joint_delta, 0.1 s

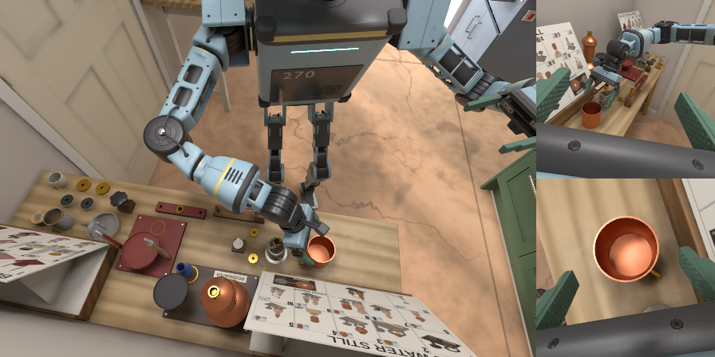R joints 97 31 -90 92 -99 53 -10, 550 -49 123, 18 47 -87, 94 -35 1, 106. L joints 44 51 14 109 -49 81 -47, 424 299 434, 16 -98 -11, -99 -16 -5, 110. Torso joints 440. Base. Camera 777 -186 900, -49 3 -87, 7 100 -1

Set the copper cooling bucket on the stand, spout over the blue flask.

R491491497484496492491500 L500500500499500500500500 B500500500
